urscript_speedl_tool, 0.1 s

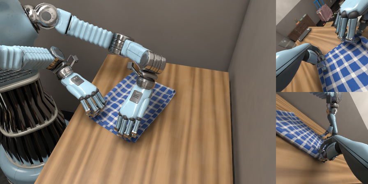R -151 726 697, 7 99 -7, 81 -10 -57, 0, tips 16 75 127, 26 91 127, 7 93 127, -11 91 123, -28 93 106. L -15 723 614, 14 98 17, 54 -22 81, 30, tips 16 -66 126, 25 -112 128, 6 -112 128, -11 -113 122, -27 -116 106. Camera 752, 1 67 74, 100 -2 0

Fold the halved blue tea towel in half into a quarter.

speedl(in_tool([0.000, 0.000, 0.000, 0.00, 0.00, 0.00]), a=5) # right
rq_move(255) # right
set_thumb([0.000, 0.000, 0.000]) # right
set_index([0.000, 0.000, 0.000]) # right
set_middle([0.000, 0.000, 0.000]) # right
set_ring([0.000, 0.000, 0.000]) # right
set_little([0.000, 0.000, 0.000]) # right
speedl(in_tool([-0.002, -0.003, 0.020, -0.02, 0.03, 0.01]), a=5) # left
rq_move(182) # left
set_thumb([0.000, 0.000, 0.000]) # left
set_index([0.000, 0.000, 0.000]) # left
set_middle([0.000, 0.000, 0.000]) # left
set_ring([0.000, 0.000, 0.000]) # left
set_little([0.000, 0.000, 0.000]) # left
